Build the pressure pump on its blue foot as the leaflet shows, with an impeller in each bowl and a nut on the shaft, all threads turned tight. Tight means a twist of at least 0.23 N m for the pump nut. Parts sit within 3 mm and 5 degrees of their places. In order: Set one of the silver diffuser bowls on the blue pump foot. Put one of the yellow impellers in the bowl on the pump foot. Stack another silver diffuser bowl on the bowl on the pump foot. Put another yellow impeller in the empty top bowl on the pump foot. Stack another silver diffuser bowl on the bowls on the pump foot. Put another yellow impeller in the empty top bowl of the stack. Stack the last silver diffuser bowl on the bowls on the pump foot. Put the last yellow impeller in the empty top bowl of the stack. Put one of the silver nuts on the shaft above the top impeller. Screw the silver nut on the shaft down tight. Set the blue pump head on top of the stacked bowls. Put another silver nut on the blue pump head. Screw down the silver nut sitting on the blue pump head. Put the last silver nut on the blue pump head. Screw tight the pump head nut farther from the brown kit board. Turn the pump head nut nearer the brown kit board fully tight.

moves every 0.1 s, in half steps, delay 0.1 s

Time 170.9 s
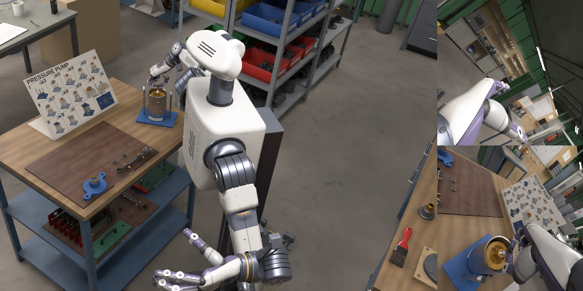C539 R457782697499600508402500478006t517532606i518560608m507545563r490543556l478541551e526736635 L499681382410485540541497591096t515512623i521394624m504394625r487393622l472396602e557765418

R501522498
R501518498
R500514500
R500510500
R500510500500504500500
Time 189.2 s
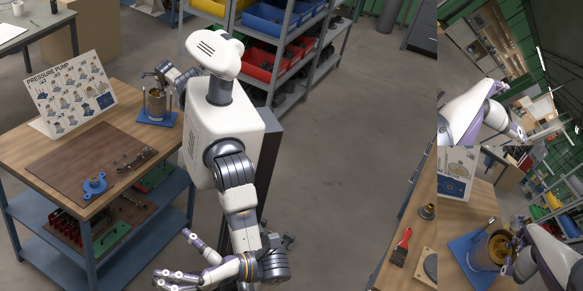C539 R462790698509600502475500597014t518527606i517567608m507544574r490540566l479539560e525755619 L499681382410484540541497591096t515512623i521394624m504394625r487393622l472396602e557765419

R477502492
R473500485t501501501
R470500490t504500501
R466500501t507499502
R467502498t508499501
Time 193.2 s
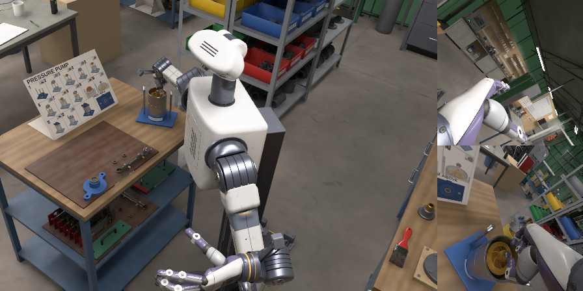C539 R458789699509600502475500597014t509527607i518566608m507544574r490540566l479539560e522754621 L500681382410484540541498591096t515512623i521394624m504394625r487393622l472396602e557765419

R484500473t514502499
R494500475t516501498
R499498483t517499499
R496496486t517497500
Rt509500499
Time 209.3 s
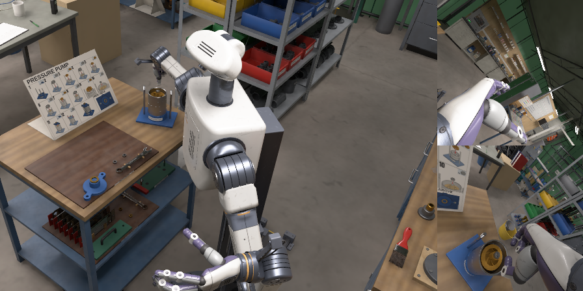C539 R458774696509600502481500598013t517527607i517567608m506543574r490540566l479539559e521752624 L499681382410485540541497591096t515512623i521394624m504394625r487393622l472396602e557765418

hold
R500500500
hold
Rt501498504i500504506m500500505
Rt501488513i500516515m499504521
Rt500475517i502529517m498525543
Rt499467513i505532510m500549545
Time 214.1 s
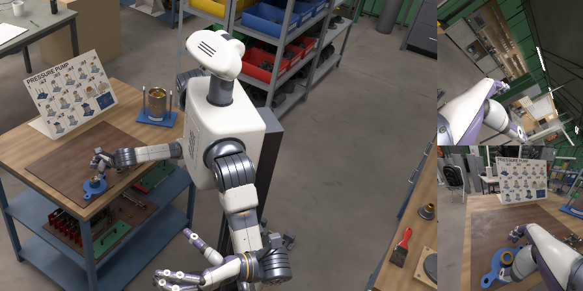C539 R409805562449585485470500595066t515506624i524587625m506588625r490540566l479539559e513775587 L499681382410485540541497591096t515512623i521394624m504394625r487393622l472396602e557765419

R497536501i500495500
R497548501498500499500t500505500m500495500
R497546501t500505500i500495500m500495500
R499538502i500495500m500495500e499498502
R500528500t500504500i500495500m500495500e499498504
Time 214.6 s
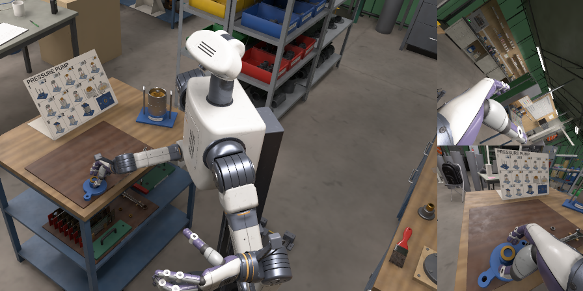C539 R408814563449585484470500595053t515513624i524581625m506581625r490540566l479539559e513775587 L499681382410485540541497591096t515512623i521394624m504394625r487393622l472396602e557765419

R500516500t500504500i500495500m500495500
Rt500504500i500495500m500495500
Rt500504500i500495500m500495500
Rt499504500i500495500m500495500
Rt499504500i500498500m501500500
Rt500501500m500499500
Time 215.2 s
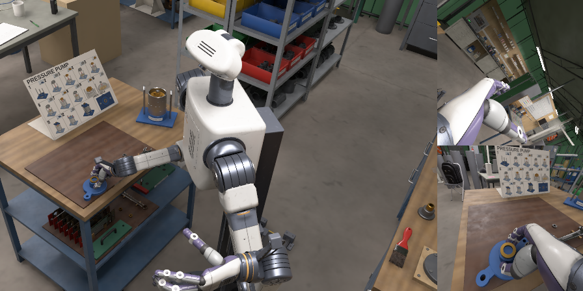C539 R408817563449585484470500595040t515518624i524573626m506574626r490540566l479539559e513775587 L499681382410485540541497591096t515512623i521394624m504394625r487393622l472396602e557765419

Rt501512498i499493499m500494498r500500499l500500499
Rt502524494i499487497m499487496r500500497l501500497
Rt503532490i498483495m499483494
R500486500r500500497
R500464500t503532490i498482495m500483494r500500497l501501497
R499434502
R501412504499502502500r500500497e494500506
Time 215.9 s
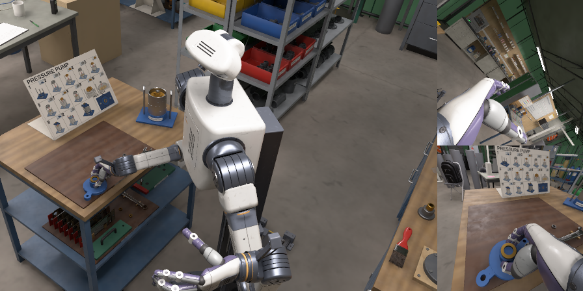C539 R408815563450585484470501595036t514521624i523571625m505572625r490540562l479539556e513775587 L498681382410485540541497591096t515512623i521394624m504394625r487393622l472396602e557765419

R510404520499508502500t505533489i498484496r500500497l500500498e495498509
R520414547502516501500e504496512
R529432573502524501500e517494512
R534448587500528500500r499501498l500501498e523492514
R536454594500532500500e525492515
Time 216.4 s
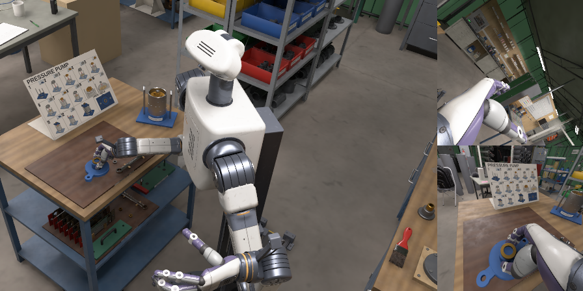C539 R411795572448585489480500598036t514520624i524571625m506572625r491540559l479540553e514774589 L498681382410485540541497591096t515512623i521394624m504394625r487393622l472396602e557765419

R538456595500532500500e521492513
R536456594500534500500t506533489r500501499l500501499e517492512
R536456594502534501500e513492511
R536456594502532501500e511494512
R536458594502532501500i498483495r500502499e506496513
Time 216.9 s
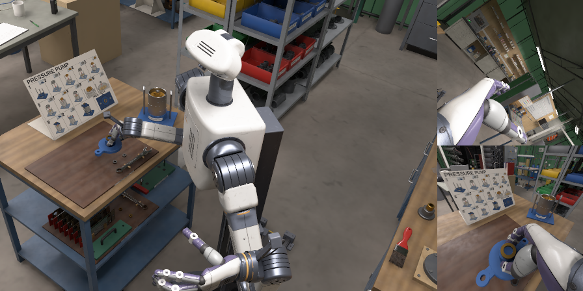C539 R421785596447585504509501600036t515521624i524571625m506572625r490541557l478541551e519772593 L498681382410485540541497591096t515512623i521394624m504394625r487393622l472396602e557765419

R536456594500532500500e499496515
R536456594500534500500e495496515
R537456592502532501500e491496516
R534456594502532501500e485496518
R536456594502534501500e480496523
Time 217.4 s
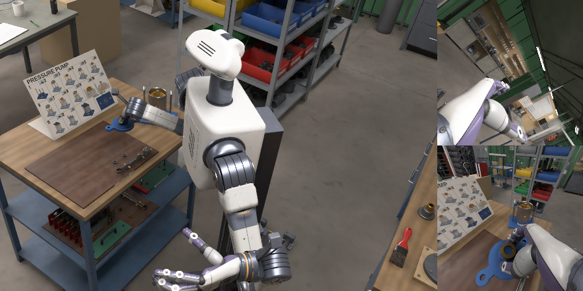C539 R430775621450585518536501593036t515521624i524571625m506572625r490543556l478541551e520771596 L498681382410485540541497591096t515512623i521394624m504394625r487393622l472396602e557765419

R536456594500534500500e475496525
R536458594501532498500e472494527
R534460594501532498500e473492531
R536466596502534501500e475490532
R537474599502534501500e477488530
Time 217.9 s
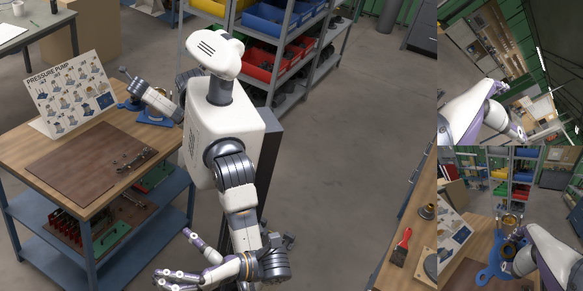C539 R439766646458585531561501579036t515521624i524571625m506572625r490543556l478541551e514769602 L498681382410485540541498591096t515512623i521394624m504394625r487393622l472396602e557765419

R536484601502534501500e480488529
R537494599503532499500e482488528
R536500601503532499500e480486527
R537500599502532501500e477484530
R535502598502532501500e477482532
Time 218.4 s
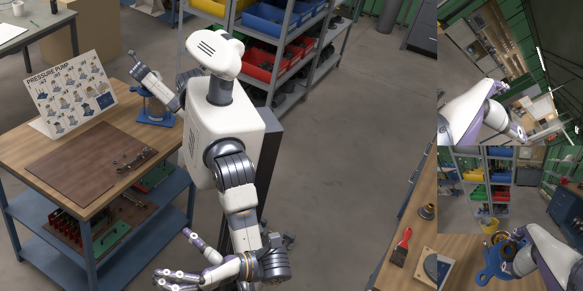C539 R449764673469585542581500559036t515520624i524571625m506572625r490543556l478541551e509766609 L499681382410485540541498591096t515512623i521394624m504394625r487393622l472396602e557765419

R533508591500528500500e477482530
R526516574502520501500e485486520
R520528549502510501500e498496506
R511526523503504499500e505502497
R504512506
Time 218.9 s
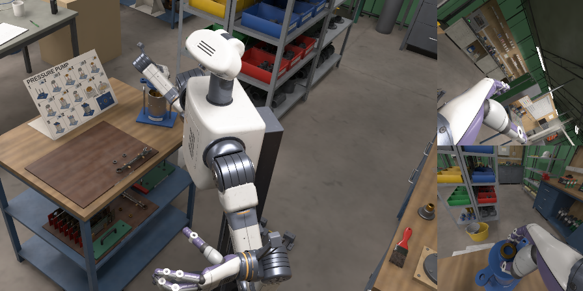C539 R457769694478585548591501541036t516521624i524571625m506572625r490543556l478541551e504763615 L498681382410485540541498591096t515512623i521394624m504394625r487393622l472396602e557765419

hold
hold
R501494496
hold
hold
R501492496
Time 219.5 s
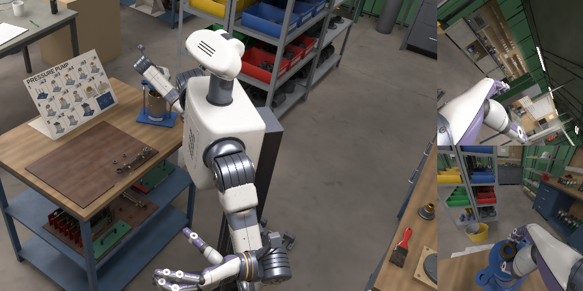C539 R458771696479585548592500540036t516520624i524571625m506572625r490543556l478541551e505763615 L498681382410485540541498591096t515512623i521394624m504394625r487393622l472396602e557765419

R502490494
hold
hold
hold
R501500498496498499500
R501506496494498498500
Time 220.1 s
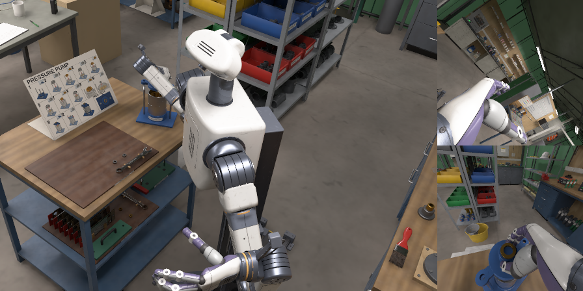C539 R458771695479585548592500540036t516520624i524571625m506572625r490543556l478541551e505763615 L499681382410485540541498591096t515512623i521394624m504394625r487393622l472396602e557765419

R501510496494498500500
R501510496
R501508498500500500500
R501508496
R501512496
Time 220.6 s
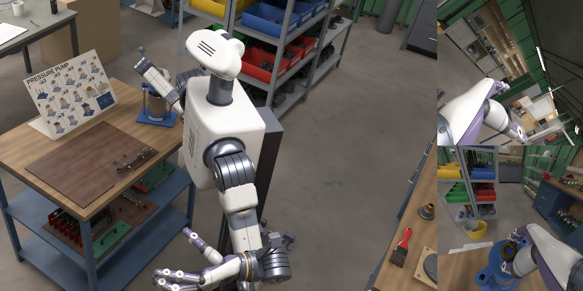C539 R458775695479587545591501541036t516520624i524571625m506572625r490543556l478541551e504764614 L499681382410485540541498591096t515512623i521394624m504394625r487393622l472396602e557765419

R503514497
R501514496
R501512498
R501506498
hold
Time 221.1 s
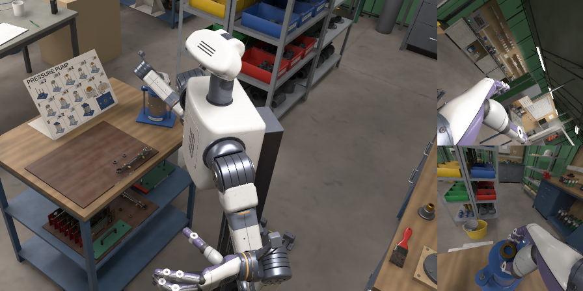C539 R458780695479587545591501541036t516521624i524571625m506572625r490543556l478541551e505765612 L499681382410485540541498591096t515512623i521394624m504394625r487393622l472396602e557765419

hold
R501498496t504528492i498485496m500487496
Rt502512498i499494499m500494499
Rt500499500i500501500m500501500
Rt500497500i500503500m500503500
Rt500496500i500504500m500505500
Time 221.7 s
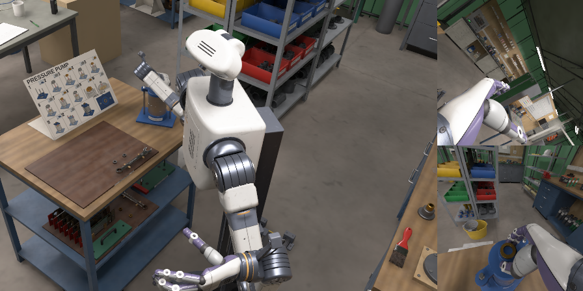C539 R458780695479586545591501541038t516519625i524572626m506573626r490543556l478541551e505765612 L499681382410485540541498591096t515512623i521394624m504394625r487393622l472396602e557765419

R501498498t500492500i500508500m500509500r500498504l500500502
Rt499494500i500508500m500506500r500499504l500499503
Rt499497500i500504500m500503500r500498507l501498506
Rl500499503
R500482500t500501500r500500504e503494511
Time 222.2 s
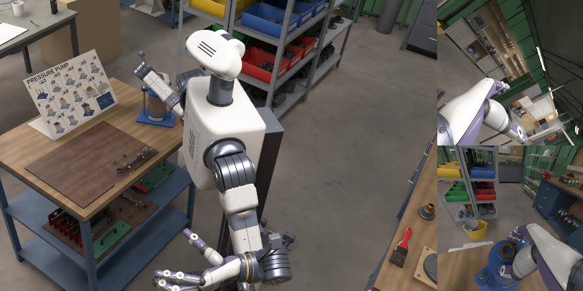C539 R458779695479586545591501541054t515512625i524582626m506581626r490541560l478540554e505765612 L499681382410485540541497591096t515512623i521394624m504394625r487393622l472396602e557765419

R500458500r500500502l500500502e500488519
R500442500r500500502e495484522
R500442500e493484521
R500462500r500500502l500500502
R500482500r500499501
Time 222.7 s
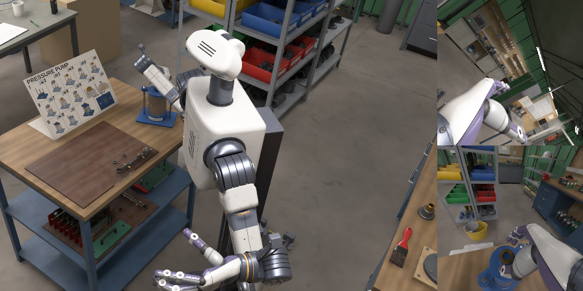C539 R458769695479586545591501541053t515513625i524581626m506581626r490541565l478540557e504762616 L499681382410485540541497591096t515512623i521394624m504394625r487393622l472396602e557765419

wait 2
Rl501499501
hold
R499502502
hold
R499502502
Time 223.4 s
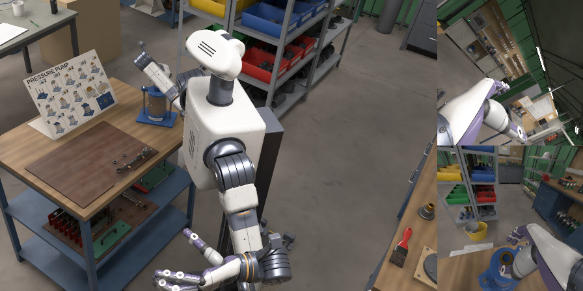C539 R458767695479587545591501541053t515513625i524581626m506581626r490540566l479539560e504762617 L499681382410485540541497591096t515512623i521394624m504394625r487393622l472396602e557765419

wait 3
Rt500499500i499502500m500497499
Rt500492501i497510501m499483491
Rt500483500i495518500m499468473
Rt500479499i493521498m500467456
Rt500482498i494515497m501480463
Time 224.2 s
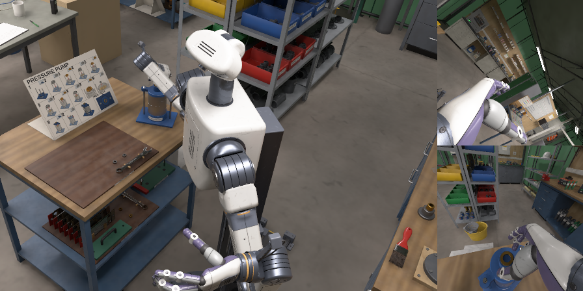C539 R458768695479587545591501541058t515502625i520594626m505556608r490540566l479539560e504762617 L499681382410485540541497591096t515512623i521394624m504394625r487393622l472396602e557765419

Rm501494476
hold
Rm500500495
hold
hold
hold
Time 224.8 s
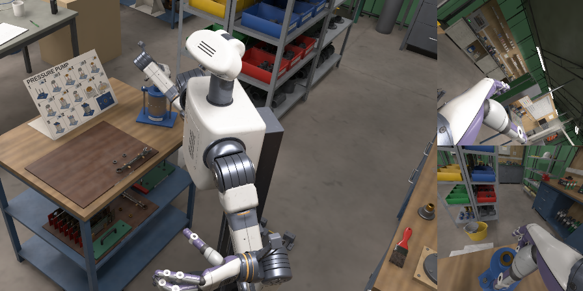C539 R458768695479587545591501541072t515488623i516605624m506544574r490540566l479539560e504762617 L499681382410485540541497591096t515512623i521394624m504394625r487393622l472396602e557765419

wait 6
R494500481497468497500t500514501i499485501
R489500465494438494500t500516500i499482497
R488498454494420494500t500515498i500484495e589502479
R486498453494418494500t500510493i501486483e590492483
R484504453496418492500t501512485i501489486e587486485
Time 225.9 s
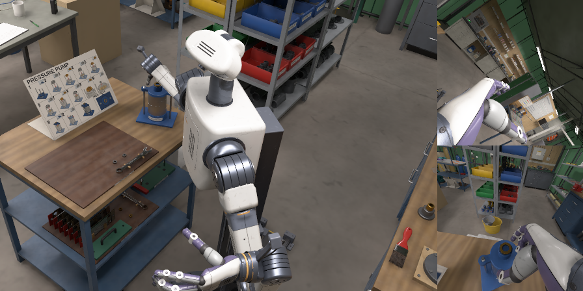C539 R455768688466589530566500575046t515504623i515586620m506544574r490540566l479539560e514763613 L499681382410485540541497591096t515512623i521394624m504394625r487393622l472396602e557765419

R481510456496420492500t501510485i501490489e578482486
R482516458499422491500t501511489i501490497e575476489
R482518458501424492500t501511495i501495499e570470494
R484524459501426492500t501510498i501495500
R484528459503428492500t500503499i500497500
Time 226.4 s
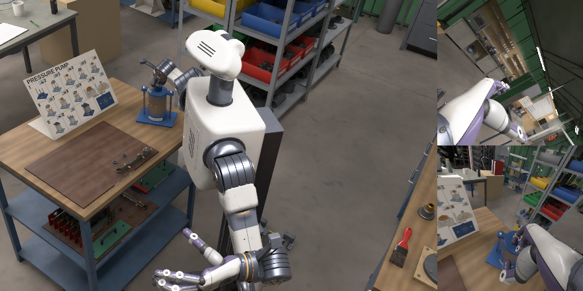C539 R450771675462593503503498600021t517521607i517571607m506544574r490540566l479539560e534757610 L499681382410485540541497591096t515512623i521394624m504394625r487393622l472396602e557765418

R483530461505430491500
R482532460505432491500t500499500
R481534462503432492500t500499500
R482534460503434492500t500503500i501496499m500500499r500501499l500500499e510478516
R482532460505436491500i500500501m501500500r500501500l500501500e499486516
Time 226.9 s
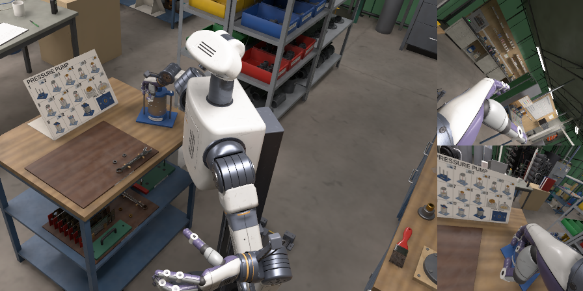C539 R446779664474595486444497583018t517523606i517568607m506543574r490540566l479539560e545748613 L499681382410485540541497591096t515512623i521394624m504394625r487393622l472396602e557765419

R480532460505438491500t500504499i500496499m500500499r500500499l500500499e487498513
R482534460505440491500t500501500i499502500m500500501r500500501l500500501e483500513
R480532458504440493500e481498519
R482532458508442496500
R483532456509444499500
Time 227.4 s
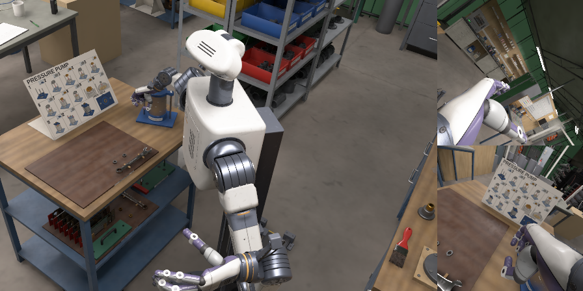C539 R442787653490598481409500542015t517526606i517568607m506543574r490540566l479539560e543746617 L499681382410485540541497591096t515512623i521394624m504394625r487393622l472396602e557765419

R483532456508448501500
R485532457510450501500
R485532457509450503500
R483532456509452503500
R483530456509454503500
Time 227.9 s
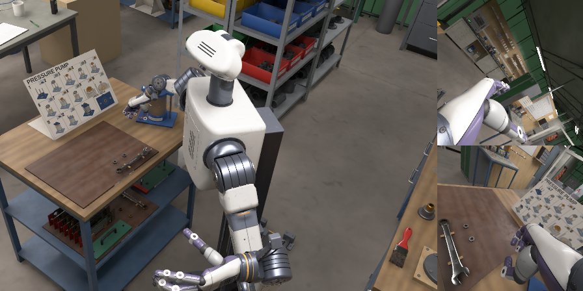C539 R438796643497599487400497497015t517526606i517568607m506543575r490540566l479539560e539745622 L499681382410485540541497591096t515512623i521394624m504394625r487393622l472396602e557765418

R485532457510454501500
R485532457510456501500
R483532454510458501500
R485532455510458501500
R485532457510458501500
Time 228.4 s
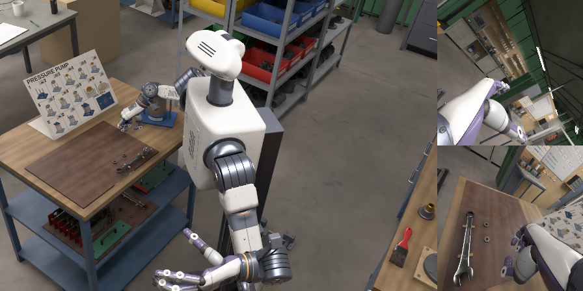C539 R433804631500600495409498459015t517526606i517568607m506543575r490540566l479539560e533745625 L499681382410485540541497591096t515512623i521394624m504394625r487393622l472396602e557765418

R484534459509460503500
R486536460507460504500
R488536460506460506500
R487536462506460506500
R489536465506462506500
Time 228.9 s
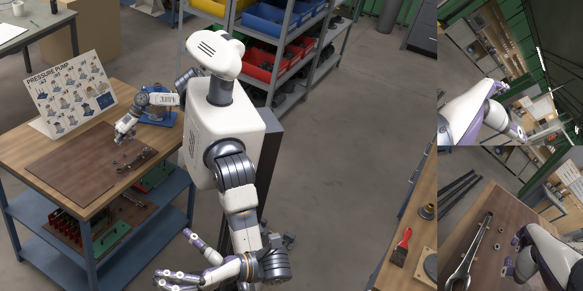C539 R430813621496600502430499429015t517526606i517568607m506543575r490540566l479539560e525747627 L499681382410485540541497591096t515512623i521394624m504394625r487393622l472396602e557765418

R489532469506466506500
R494520481503478503500
R498508493
hold
hold
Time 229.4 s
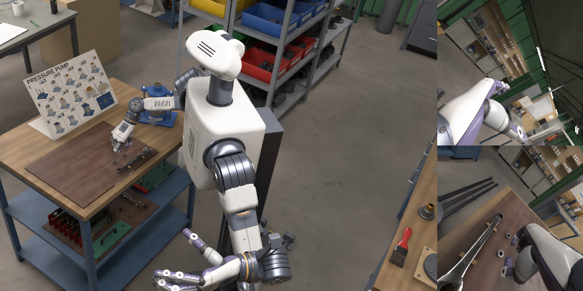C539 R428819616493600505446500416015t517526606i517568607m506543575r490540566l479539560e519749627 L499681382410485540541497591096t515512623i521394624m504394625r487393622l472396602e557765418

R500498500
R500510500500502500500
R501530498500504500500
R503540499500506500500
R502534501
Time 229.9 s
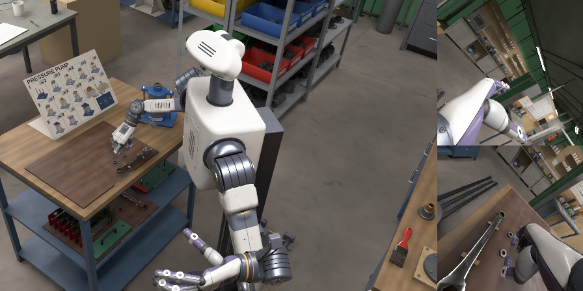C539 R428822616493600505444500417015t517526606i517568607m506543575r490540566l479539560e519750626 L499681382410485540541497591096t515512623i521394624m504394625r487393622l472396602e557765418

R502526501
R500522500
R498516499
hold
R500502500
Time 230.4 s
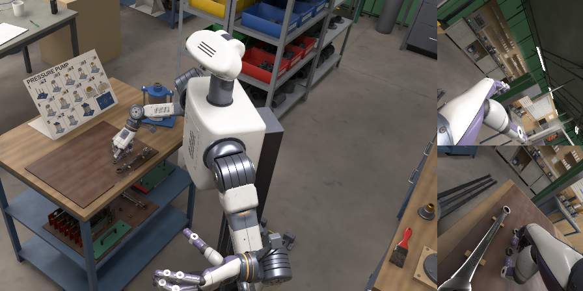C539 R428828616493600505443500418015t517526606i517568607m506543575r490540566l479539560e518753624 L499681382410485540541497591096t515512623i521394624m504394625r487393622l472396602e557765418

Ri500500501
hold
Rt501505500i501496501
hold
Ri501495500
Ri500495500
Ri500495500
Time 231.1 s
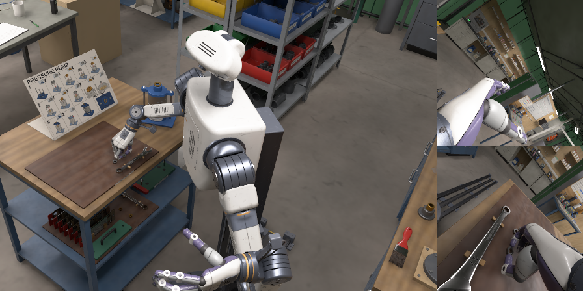C539 R428828616493600505443500418008t518530606i518564608m506543575r490540566l479539560e518753624 L499681382410485540541497591096t515512623i521394624m504394625r487393622l472396602e557765418

Rt500501500i500496500
Ri500500501
Rt500501499i500499499m500500499r500500499l500500499
Rt500503498i500497498m500500497r500500497l501500497
hold
Rt501504499i501495499m500500497r500500497
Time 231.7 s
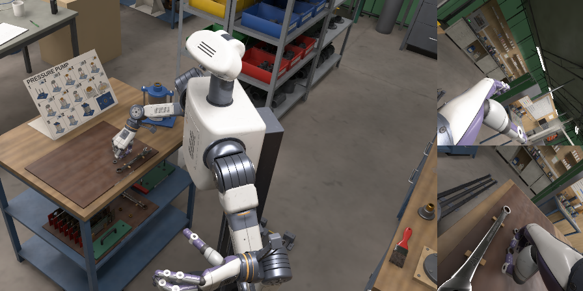C539 R428828616493600505443500418005t518532605i518561607m506543573r490540565l479539558e518753624 L499681382410485540541497591096t515512623i521394624m504394625r487393622l472396602e557765418

Rm500500497r500500497l501500497
Rt500503499m500500497
Rm500500497r500500497
Rm500500497r500500497l500500498
hold
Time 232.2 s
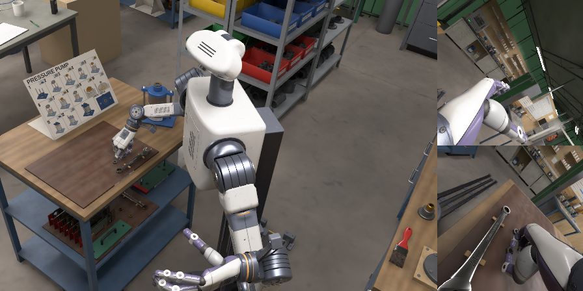C539 R428828616493600505443500418005t518532606i518560608m506543568r491540561l480539555e518753624 L499681382410485540541497591096t515512623i521394624m504394625r487393622l472396602e557765418

R500498500m500500497r499500497l500500498
R500488500
R500470500m500500497r500501498l500501498
R500448500
R501428504500502500500
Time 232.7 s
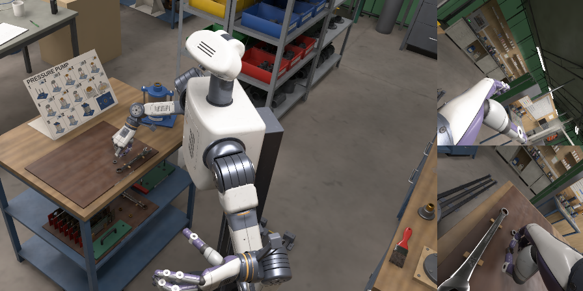C539 R428824616493600505443500418005t518532606i518560608m506544564r490540557l479540552e519752625 L499681382410485540541497591096t515512623i521394624m504394625r487393622l472396602e557765418

R502414513500508500500i501495497m500501499r499501499l500501499
R504410531500520500500
R508414553500534500500
R510418571500546500500m500501500r500502499l500501500
R512422578498550499500
